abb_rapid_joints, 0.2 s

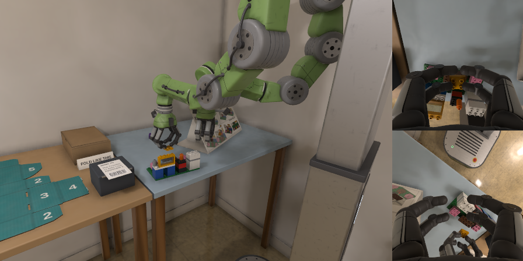R joints -40 -14 33 86 131 133 54, 351 29 126, -1 0 -100, -46 89 0, 32, tips 18 -24 130, 18 24 131, -18 24 131, -18 -24 131. L joints -12 -2 35 58 144 111 -120, 496 111 74, 0 0 -100, -10 -99 0, 3, tips 19 11 128, 18 -7 126, -18 -16 131, -18 16 131. Torso joints 839. Base. Camera -188 696 467, 62 -71 -34, -74 -67 3
T_ROB_R: MoveAbsJ [-39.9,-13.9,33.0,85.6,131.4,132.7,53.6], vmax, fine, tool0;
T_ROB_R: g_MoveTo 32.5;
T_ROB_R: Set_thumb [18.2,-24.4,130.2];
T_ROB_R: Set_index [18.4,24.1,130.7];
T_ROB_R: Set_middle [-18.4,23.8,130.5];
T_ROB_R: Set_ring [-18.4,-23.8,130.5];
T_ROB_L: MoveAbsJ [-11.7,-1.7,34.7,58.1,144.3,110.7,-120.1], vmax, fine, tool0;
T_ROB_L: g_MoveTo 2.8;
T_ROB_L: Set_thumb [18.5,11.3,127.5];
T_ROB_L: Set_index [18.4,-7.4,126.4];
T_ROB_L: Set_middle [-18.4,-16.3,130.7];
T_ROB_L: Set_ring [-18.4,16.4,130.8];
Set_torso [839.2];
Set_base [0.0,0.0,0.0];

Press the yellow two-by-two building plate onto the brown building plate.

T_ROB_R: g_MoveTo 32.2;
T_ROB_R: Set_thumb [18.2,-24.3,130.2];
T_ROB_R: Set_index [18.4,24.0,130.8];
T_ROB_R: Set_middle [-18.4,23.8,130.3];
T_ROB_R: Set_ring [-18.4,-23.8,130.1];
T_ROB_L: MoveAbsJ [-11.4,-5.7,36.6,60.4,144.2,111.0,-127.7], vmax, fine, tool0;
T_ROB_L: g_MoveTo 2.6;
T_ROB_L: Set_thumb [18.5,11.1,127.2];
T_ROB_L: Set_index [18.4,-7.2,126.1];
T_ROB_L: Set_middle [-18.4,-6.3,125.8];
T_ROB_L: Set_ring [-18.4,6.5,126.0];
